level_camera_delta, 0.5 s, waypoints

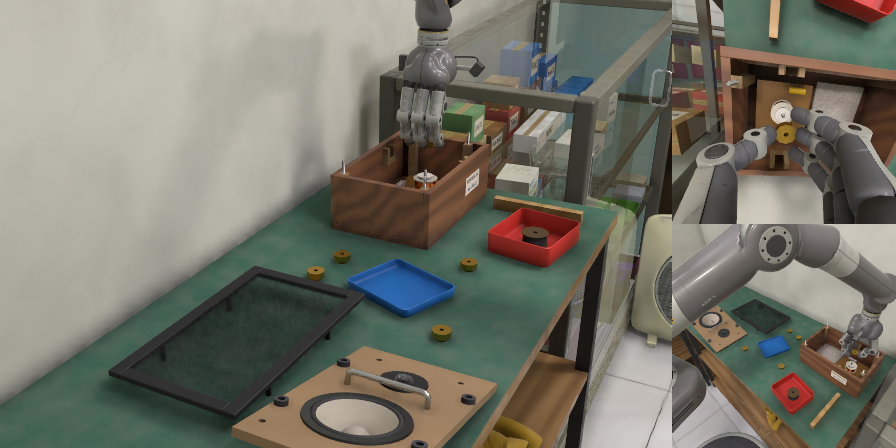R 176 543 1631, -3 100 -6, -43 -7 -90, 24, tips 0 -22 176, 30 17 176, 0 25 179, -30 18 177. Base. Camera 683, 0 41 91, 100 1 0

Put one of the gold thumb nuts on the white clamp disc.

R500539500499500500485t500506498i500500500m500490497r500500500 B500500500
